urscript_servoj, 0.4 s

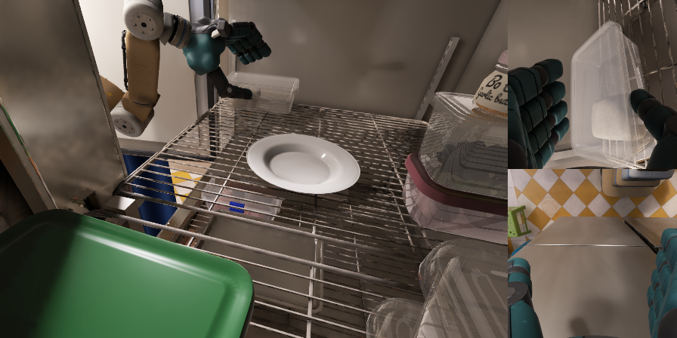R joints 22 142 124 -34 83 116, 289 -343 1435, 0 0 -100, 0 100 0, 156, tips 0 -96 181, 43 93 184, 14 93 184, -14 93 184, -43 93 184. L joints 43 21 113 -24 -107 57, 639 395 1377, 65 62 -44, 0 -58 -81, 80, tips 0 61 180, 43 -45 183, 14 -45 183, -14 -45 183, -43 -45 183. Torso joints 696. Camera 810 -259 1515, -17 81 -55, 97 24 6
servoj([0.3882, 2.4869, 2.1591, -0.5952, 1.4530, 2.0271]) # right
rq_move(0) # right
set_thumb([0.000, -0.096, 0.181]) # right
set_index([0.043, 0.093, 0.184]) # right
set_middle([0.014, 0.093, 0.184]) # right
set_ring([-0.014, 0.093, 0.184]) # right
set_little([-0.043, 0.093, 0.184]) # right
servoj([0.7487, 0.3747, 1.9726, -0.4154, -1.8746, 0.9926]) # left
rq_move(124) # left
set_thumb([0.000, 0.061, 0.180]) # left
set_index([0.043, -0.045, 0.183]) # left
set_middle([0.014, -0.045, 0.183]) # left
set_ring([-0.014, -0.045, 0.183]) # left
set_little([-0.043, -0.045, 0.183]) # left
set_torso([0.696])

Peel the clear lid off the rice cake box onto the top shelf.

servoj([0.3859, 2.5089, 2.1631, -0.5785, 1.4412, 2.0197]) # right
servoj([0.7454, 0.4608, 1.9521, -0.3196, -1.8977, 1.0586]) # left
rq_move(149) # left
set_thumb([0.000, 0.030, 0.178]) # left
set_index([0.043, -0.046, 0.183]) # left
set_middle([0.014, -0.046, 0.183]) # left
set_ring([-0.014, -0.046, 0.183]) # left
set_little([-0.043, -0.046, 0.183]) # left
